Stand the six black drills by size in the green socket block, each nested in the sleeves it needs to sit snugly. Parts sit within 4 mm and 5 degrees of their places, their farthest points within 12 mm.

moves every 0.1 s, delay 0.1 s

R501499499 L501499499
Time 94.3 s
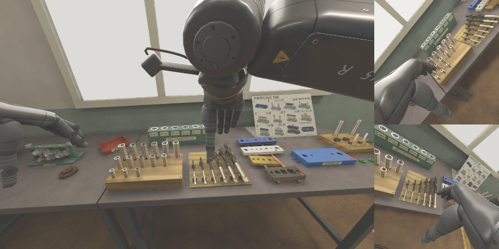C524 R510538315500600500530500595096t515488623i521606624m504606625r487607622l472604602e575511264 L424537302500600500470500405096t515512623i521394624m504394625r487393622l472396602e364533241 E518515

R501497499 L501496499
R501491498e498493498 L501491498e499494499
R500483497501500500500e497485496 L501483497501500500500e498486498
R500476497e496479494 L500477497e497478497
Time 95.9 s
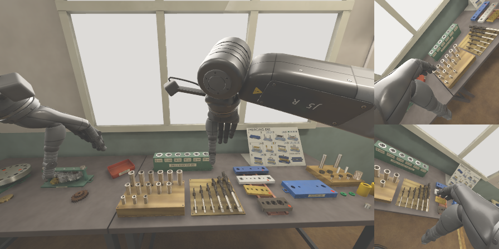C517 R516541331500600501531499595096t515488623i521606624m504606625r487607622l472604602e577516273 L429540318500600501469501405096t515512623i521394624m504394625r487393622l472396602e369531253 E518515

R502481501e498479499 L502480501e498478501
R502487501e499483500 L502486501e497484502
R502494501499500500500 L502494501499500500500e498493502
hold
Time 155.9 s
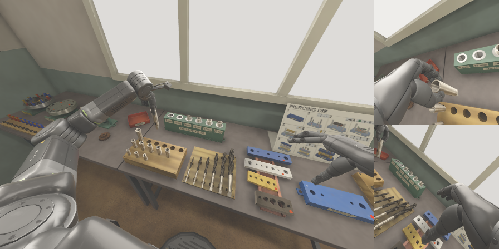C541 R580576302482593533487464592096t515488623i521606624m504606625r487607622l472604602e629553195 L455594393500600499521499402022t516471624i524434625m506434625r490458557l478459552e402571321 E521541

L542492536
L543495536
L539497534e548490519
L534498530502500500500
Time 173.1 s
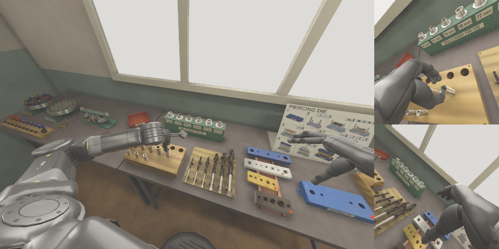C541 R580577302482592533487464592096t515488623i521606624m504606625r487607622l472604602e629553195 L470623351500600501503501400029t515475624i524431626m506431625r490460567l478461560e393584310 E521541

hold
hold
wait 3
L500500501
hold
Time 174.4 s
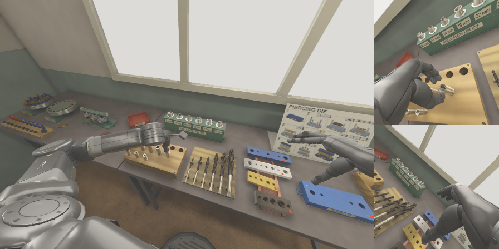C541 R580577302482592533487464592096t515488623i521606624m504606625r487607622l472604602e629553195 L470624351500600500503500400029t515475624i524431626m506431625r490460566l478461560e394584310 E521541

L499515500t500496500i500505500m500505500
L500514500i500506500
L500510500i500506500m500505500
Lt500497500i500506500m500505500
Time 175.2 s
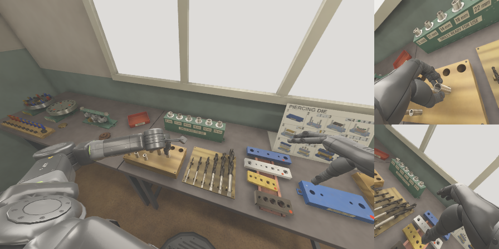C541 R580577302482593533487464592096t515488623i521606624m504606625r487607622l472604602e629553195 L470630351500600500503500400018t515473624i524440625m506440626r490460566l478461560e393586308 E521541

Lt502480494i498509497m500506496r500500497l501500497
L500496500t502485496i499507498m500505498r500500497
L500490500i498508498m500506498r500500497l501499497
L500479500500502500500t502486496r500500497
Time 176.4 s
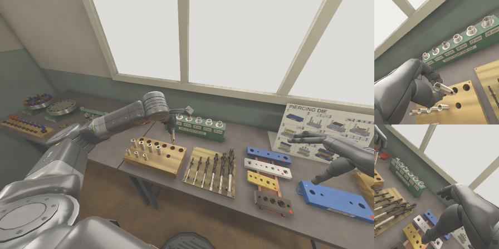C541 R580577302482593533487464592096t515488623i521606624m504606625r487607622l472604602e629553195 L482597361500600500489500401014t515469624i523440626m506440625r490459557l478459552e406577322 E521541

L541485535501507500500
L541490535501507500500r499499499
L542493536501506499500
L542495536501506499500
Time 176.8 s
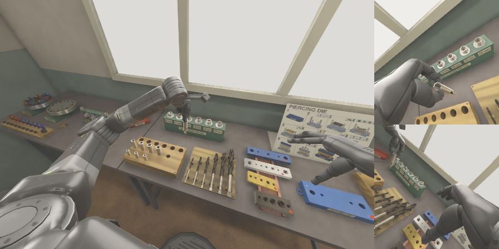C541 R580577302482593533487464592096t515488623i521606624m504606625r487607622l472604602e629553195 L499593375500600501480501402014t515469624i523440626m506440625r490458556l478458551e424576330 E521541

L542497536501506499500
L542498536501506500500e541489509
L541499536502505500500
L538500533502504499500
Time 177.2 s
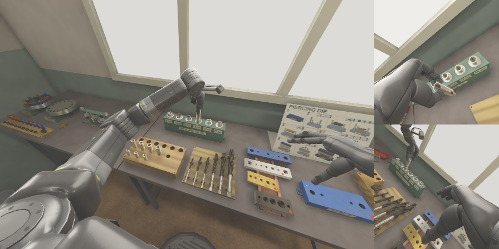C541 R580577302482593533487464592096t515488623i521606624m504606625r487607622l472604602e629553195 L516592390500600501472501404014t515469624i523440626m506440625r490458556l478458551e442571334 E521541

L532500528501503499500
L524500522501502499500
L519501518
L514503514
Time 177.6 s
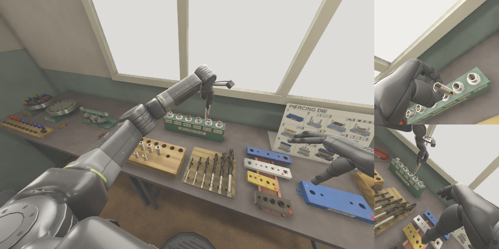C541 R580577302482593533487464592096t515488623i521606624m504606625r487607622l472604602e629553195 L527592399500600501469501405014t515469624i523440626m506440625r490458556l478458551e455567334 E521541

L510504510
L506504506
hold
hold
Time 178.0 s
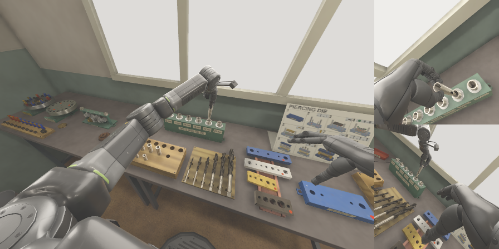C541 R580577302482593533487464592096t515488623i521606624m504606625r487607622l472604602e629553195 L531594402501600501469502405014t515469624i523440626m506440625r490458556l478458551e460566333 E521541

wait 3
L498498499
hold
hold
L499501498t503478492i498513495m499510495r500499500
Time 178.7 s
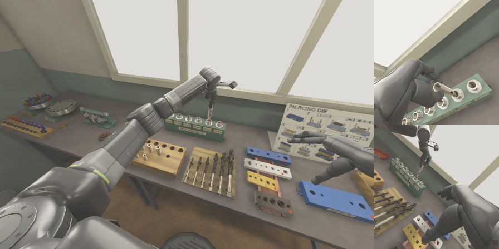C541 R580577302482593533487464592096t515488623i521606624m504606625r487607622l472604602e629553195 L530594402501600502469502405014t515469624i523440626m506440625r490458556l478458551e460567334 E521541

L499504498499500500500t503477492
L499506498
L499506499
L499504499
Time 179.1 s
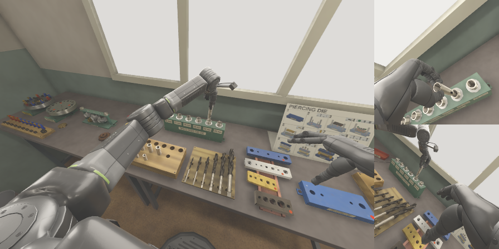C541 R580577302482593533487464592096t515488623i521606624m504606625r487607622l472604602e629553195 L531596402501600501469501405014t515469624i524441625m505440624r490457556l478458551e460568333 E521541

hold
hold
hold
L498502500t503475490i498514494m500511495
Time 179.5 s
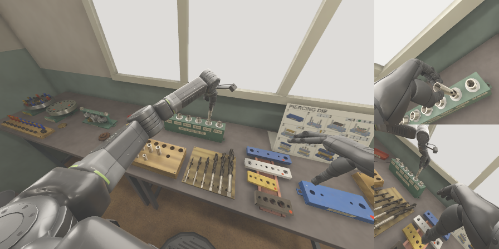C541 R580577302482593533487464592096t515488623i521606624m504606625r487607622l472604602e629553195 L531597402501600501469501405014t515469624i524441625m505440624r490457556l478458551e460568333 E521541

L497505500
L497508500t503474490
L498507500i496513495
hold
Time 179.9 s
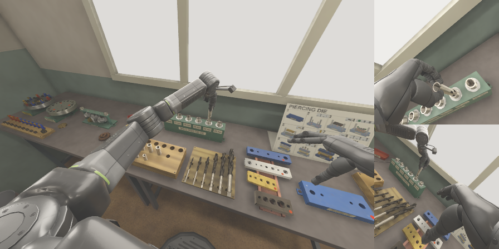C541 R580577302482592533487464592096t515488623i521606624m504606625r487607622l472604602e629553195 L530599402501600501469501405012t515468623i525442625m505440625r490457556l478458551e460569333 E521541

hold
hold
hold
L498502499
L498504499
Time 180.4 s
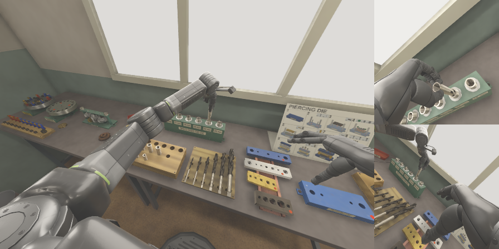C541 R580577302482593533487464592096t515488623i521606624m504606625r487607622l472604602e629553195 L531600402501600501469501405013t515468623i524441625m505439625r490457556l478458551e460570333 E521541

L498509499
L498510500
hold
hold
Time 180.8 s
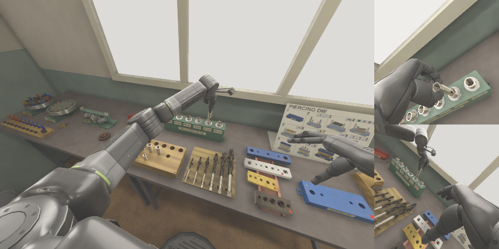C541 R580577302482592533487464592096t515488623i521606624m504606625r487607622l472604602e629553195 L530602402501600501469501405013t515468623i524441625m505439625r490457556l478458551e459571333 E521541

hold
L498507499
L498512499
L498520499
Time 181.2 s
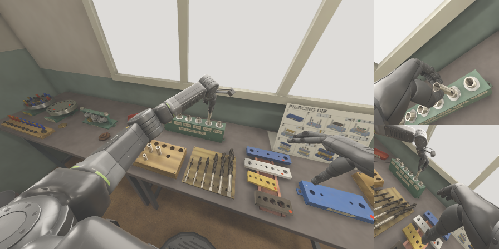C541 R580577302482592533487464592096t515488623i521606624m504606625r487607622l472604602e629553195 L530604402501600501469501405013t515468623i524441625m505439625r490457556l478458551e459572333 E521541

L498525500
L498527499
L498527499e499509498
L498523499
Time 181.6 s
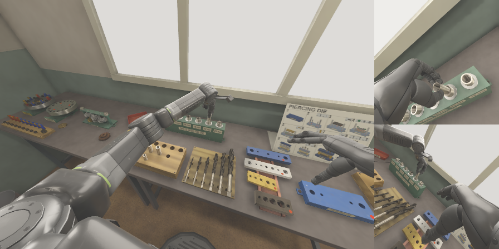C541 R580577302482592533487464592096t515488623i521606624m504606625r487607622l472604602e629553195 L531613402501600501469501405013t515468623i524441625m505439625r490457556l478458551e459576332 E521541

L498520500
L498517500
L498513500
hold
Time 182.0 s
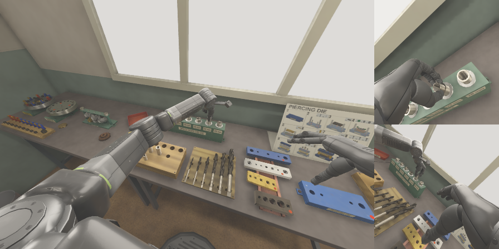C541 R580577302482592533487464592096t515488623i521606624m504606625r487607622l472604602e629553195 L531618402501600501469501405013t515468623i524441625m505440625r490457556l478458551e459578331 E521541

L497505500
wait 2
L498502500t501487496i499507497m501506497
L498499500t499500500i500501500m500501500
L498498500t500501500i500499500m500499500
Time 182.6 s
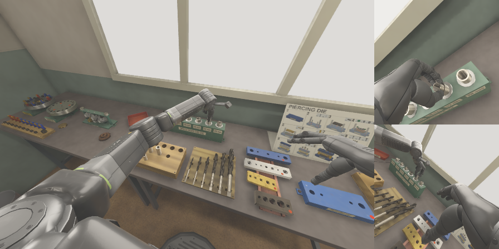C541 R580577302482592533487464592096t515488623i521606624m504606625r487607622l472604602e629553195 L531618402501600501469501405014t515469624i524441625m505439625r490457556l478458551e459578331 E521541

L498498499t500501500i499498500m499499500
L498492499t500501500i499498500m500498500
L497486499t500502500i500498500m500497500
L493479496t500505500i500493500m501494500r500502503l501502502
